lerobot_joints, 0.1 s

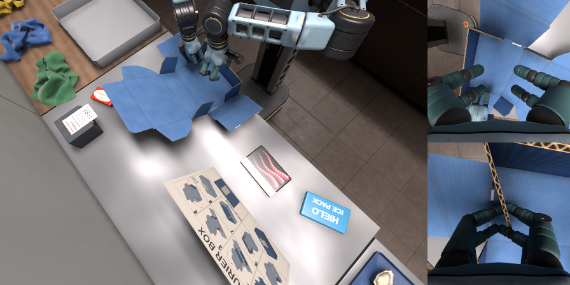R joints 115 25 -128 102 -71 61 153, 456 -99 852, 0 0 -100, -3 100 0, 0, tips 18 4 124, 19 17 129, -19 5 120, -19 -6 121. L joints 113 29 -104 93 -70 87 73, 481 96 981, -1 0 -100, 97 23 -1, 41, tips 19 29 113, 19 -29 114, -19 -28 112, -19 28 112. Torso joints 628. Base. Camera 790 436 1577, -19 -24 -95, -74 67 -2
{"right_j1.pos": 115.3, "right_j2.pos": 25.1, "right_j3.pos": -127.6, "right_j4.pos": 102.0, "right_j5.pos": -70.6, "right_j6.pos": 61.2, "right_j7.pos": 152.8, "right_grip.pos": 0, "right_thumb_x.pos": 18.2, "right_thumb_y.pos": 4.1, "right_thumb_z.pos": 124.0, "right_index_x.pos": 18.6, "right_index_y.pos": 17.4, "right_index_z.pos": 128.7, "right_middle_x.pos": -18.6, "right_middle_y.pos": 5.1, "right_middle_z.pos": 119.7, "right_ring_x.pos": -18.6, "right_ring_y.pos": -6.0, "right_ring_z.pos": 121.2, "left_j1.pos": 113.0, "left_j2.pos": 29.4, "left_j3.pos": -104.0, "left_j4.pos": 92.5, "left_j5.pos": -69.9, "left_j6.pos": 87.0, "left_j7.pos": 73.2, "left_grip.pos": 37, "left_thumb_x.pos": 18.6, "left_thumb_y.pos": 28.9, "left_thumb_z.pos": 113.1, "left_index_x.pos": 18.6, "left_index_y.pos": -28.6, "left_index_z.pos": 113.5, "left_middle_x.pos": -18.6, "left_middle_y.pos": -28.2, "left_middle_z.pos": 112.4, "left_ring_x.pos": -18.6, "left_ring_y.pos": 28.3, "left_ring_z.pos": 112.5, "t1.pos": 628.3, "forward.pos": 0.0, "left.pos": 0.0, "turn_left.pos": 0.0}

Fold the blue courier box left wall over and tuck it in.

{"right_j1.pos": 115.3, "right_j2.pos": 24.9, "right_j3.pos": -127.7, "right_j4.pos": 102.0, "right_j5.pos": -70.7, "right_j6.pos": 61.1, "right_j7.pos": 153.0, "right_grip.pos": 0, "right_thumb_x.pos": 18.4, "right_thumb_y.pos": 18.8, "right_thumb_z.pos": 113.0, "right_index_x.pos": 18.6, "right_index_y.pos": -2.7, "right_index_z.pos": 119.9, "right_middle_x.pos": -19.6, "right_middle_y.pos": -1.0, "right_middle_z.pos": 116.7, "right_ring_x.pos": -18.6, "right_ring_y.pos": 3.3, "right_ring_z.pos": 115.3, "left_j1.pos": 108.3, "left_j2.pos": 21.0, "left_j3.pos": -103.8, "left_j4.pos": 88.8, "left_j5.pos": -72.8, "left_j6.pos": 83.3, "left_j7.pos": 66.4, "left_grip.pos": 37, "left_thumb_x.pos": 18.6, "left_thumb_y.pos": 29.1, "left_thumb_z.pos": 113.1, "left_index_x.pos": 18.6, "left_index_y.pos": -28.3, "left_index_z.pos": 113.4, "left_middle_x.pos": -18.6, "left_middle_y.pos": -29.2, "left_middle_z.pos": 112.3, "left_ring_x.pos": -18.6, "left_ring_y.pos": 28.7, "left_ring_z.pos": 112.9, "t1.pos": 628.2, "forward.pos": 0.0, "left.pos": -0.1, "turn_left.pos": 0.0}
